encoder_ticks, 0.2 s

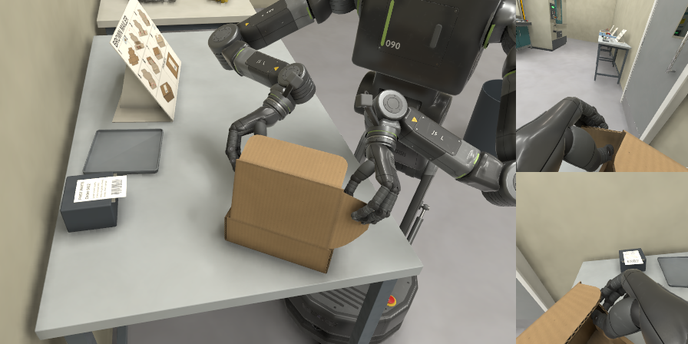R joints 47 46 -67 124 3 -89 138, 500 -175 985, 62 38 -68, 56 -83 4, 8, tips 18 38 123, 20 67 127, 4 55 126, -13 51 121, -27 53 109. L joints 43 19 -66 117 -13 -110 135, 480 67 984, 67 -29 -69, -44 -90 -5, 21, tips 15 -28 124, 21 -65 125, 4 -65 125, -12 -71 122, -28 -70 109. Torso joints 350. Base. Camera 1062 210 1551, -64 -40 -65, -56 83 4
2588,2569,1290,3464,2079,1039,3622,8,18,38,123,20,67,127,4,55,126,-13,51,121,-27,53,109,2534,2269,1301,3385,1898,793,3581,21,15,-28,124,21,-65,125,4,-65,125,-12,-71,122,-28,-70,109,350,0,0,2048

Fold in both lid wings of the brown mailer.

2589,2569,1290,3464,2080,1039,3621,8,18,38,123,21,67,128,4,54,125,-13,51,121,-27,53,109,2533,2271,1301,3386,1900,795,3580,22,15,-28,124,21,-65,125,4,-64,124,-13,-58,119,-24,-75,110,350,0,0,2048
